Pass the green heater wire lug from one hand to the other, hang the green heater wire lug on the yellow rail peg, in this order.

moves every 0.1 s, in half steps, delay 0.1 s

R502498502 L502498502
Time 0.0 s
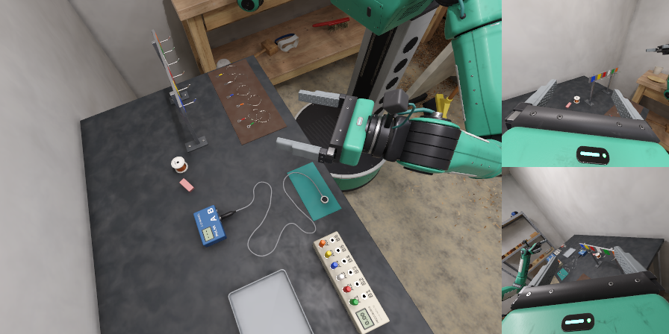C562 R438580476477513404409532526110e480660543 L506595323408507538538508592110e628647326

R501500490503500496500 L498506512499498496500
R502504470506502489500 L492518525498496488500
R505508450511504481500 L486532540497492479500
R505512434516504476460 L480542554496488471460
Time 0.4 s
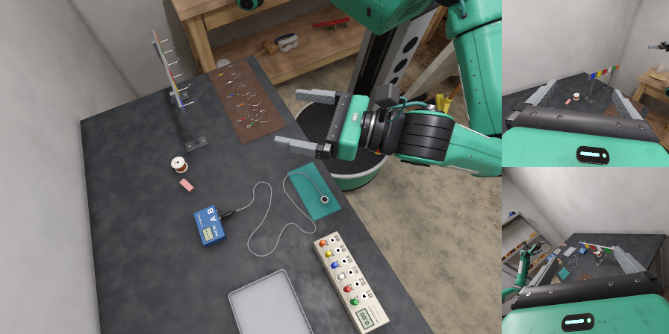C562 R438581472477518404411537528110e479659543 L505598327408513536537507593110e629645326

R506512428516504474460e460466480 L477546559495488467460
R507512426516504474460e460466468 L479546560494488469460
R505512424516506472460e459464462 L479548560494488469464e464480481
R507512426516506472477e460464456 L481548560495488467500e445496486
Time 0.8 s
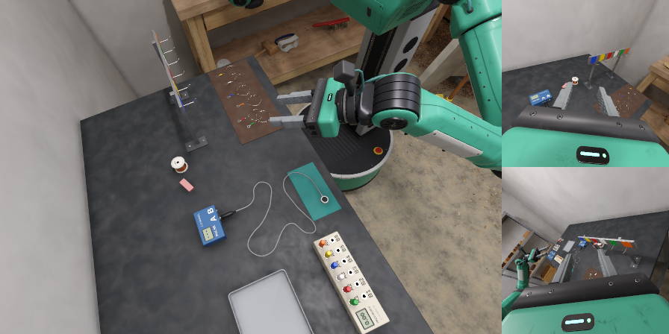C562 R439584457479532408420548535049e471651539 L500607338410533527530503595049e630636320

R507512426516504472500 L481550562496486469500
R507512426516504472500 L480550566496482471500
R509512426516504472500 L480552570496478473500
R508510428516504474500 L480554572497474477500
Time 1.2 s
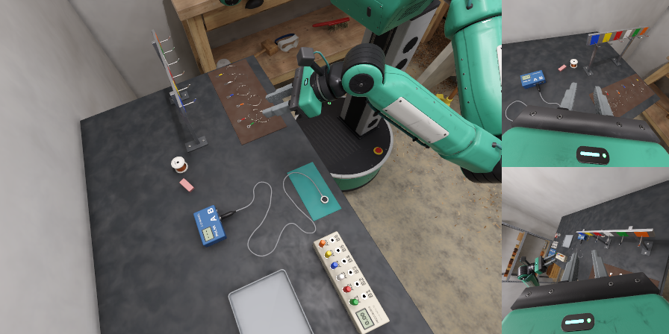C562 R440588438485549414435560546026e462643529 L494620353418556514517500599034e617636318

R508510428516504474500e478472426 L480554572499472482500
R509510426516506472500 L482552570500468486500
R509510424516504472500 L484550566501466492500
R511510427516504474500e483460449 L485550564501466496500
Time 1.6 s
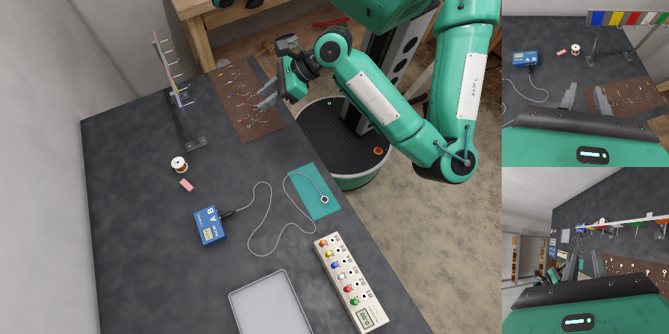C562 R441590422494562421450566556026e457636513 L490632368425566496494499600034e597645324

R511510427516504474500e484458455 L487550565499466496500
R508508428514506472500e490462442 L487550563498466498500e426518540
R508508432514504474500e494466445 L486552557498468500500e434480507
R509508439513504478500e491460462 L486552544498472502500e432426470
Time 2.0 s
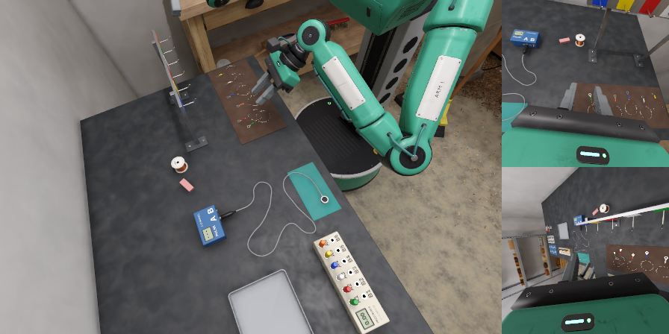C562 R443593405506571429467568565026e454628501 L486643382429567476468500595034e581654335

R508506445511504479500e495464463 L489554537500474502500e421388456
R508504447511504479500 L490562527497474504500e414370463
R508504443511504479500 L491570521495476505500e409376487
R510506443511502479500 L492568515495480507500e416400508
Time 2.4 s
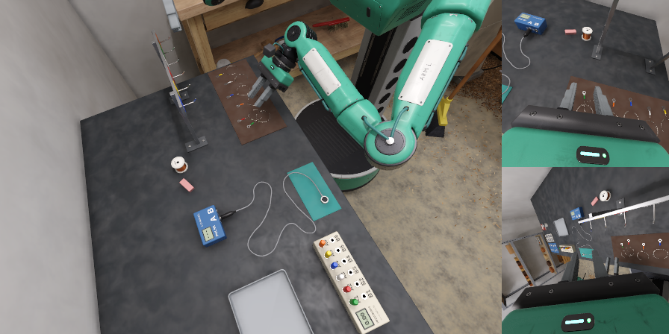C562 R444595392516575436479566572026e453620491 L483656389433563461450501587034e564633328

R509504449511502481500 L493560509497484506500e430430520
R508502459508502485500 L495544507497488504500e448458523
R506502471506502489500 L499528506497492504500e467478517
R505500482503502492500 L501516504500494502500e482490512
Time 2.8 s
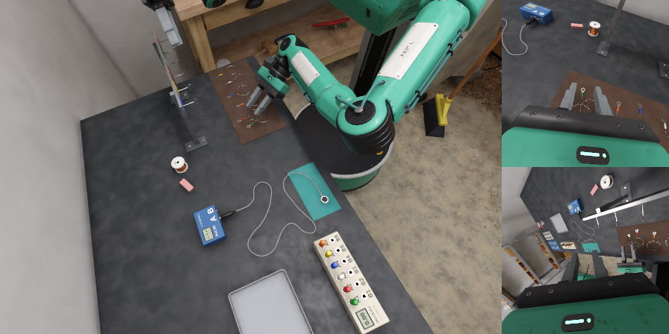C562 R445596382525577441488563577026e455615480 L481668391435559452441500581034e548617332

hold
hold
hold
hold
hold
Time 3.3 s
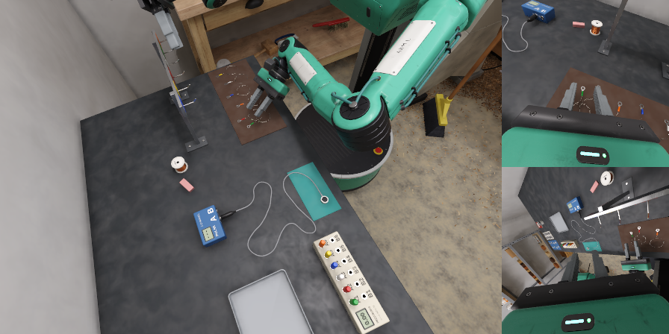C562 R445596380527577442491562578026e456614478 L481670391436558451439500579034e546615334

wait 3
L502498502
R504496503 L504496503
hold
R502496502
hold
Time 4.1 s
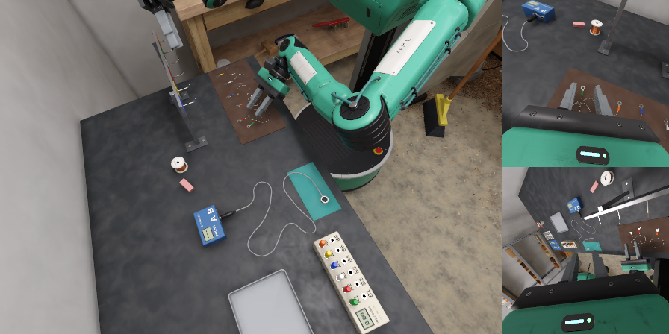C562 R445596380527577442491562578026e456614478 L481669391436558451439500579034e546615334

L502500502500500500479
L496512497e498496500
L491528491500502500500e494486501
L488538488e489484505
L489542490e485482508
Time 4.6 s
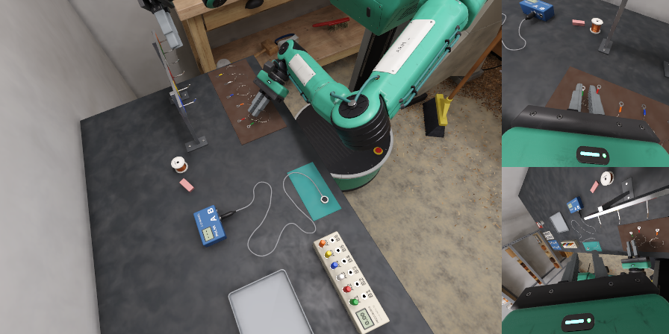C562 R445596380527577442491562578026e456614478 L480673390435558451440500580013e545614334

L493534493e484484510
L500524498e489492508
L504516501e491496509
L502512502e493498505
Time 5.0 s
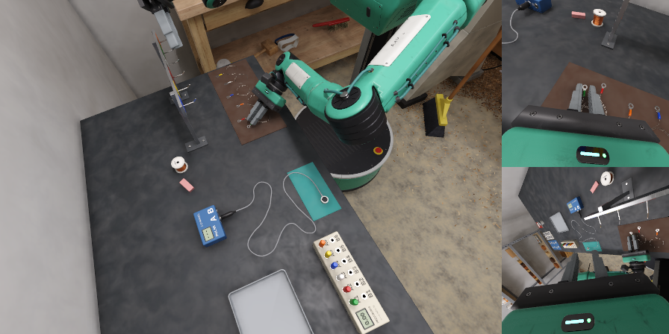C562 R445596380527577442491562578026e456614478 L478681389435558451440500580013e542611336

L500508500e497502504
L502506500e500502502
hold
hold
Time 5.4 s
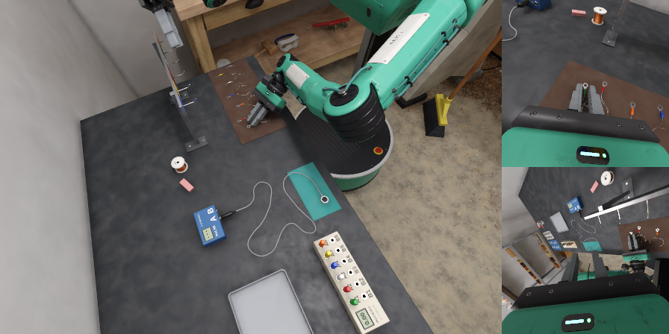C562 R446596380527577442491562578026e456614478 L478682389435558451440500580013e541611336

hold
hold
L502504502
L502502502500502498497
L502500502
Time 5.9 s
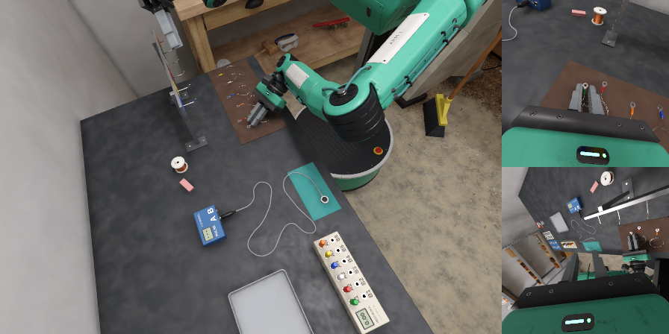C562 R445596380527577442491562578026e456614478 L478682389435558451440500580013e541611337

L502500500500500500497
hold
L502500500500500500497
hold
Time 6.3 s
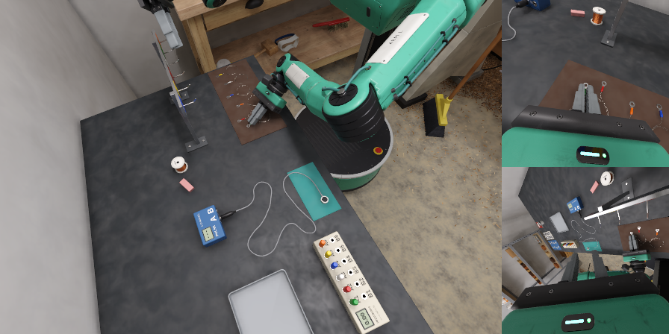C562 R445596380527577442491562578026e456614478 L478682389434558451440500580003e541611337

hold
hold
L502488498
L502476498500500498506
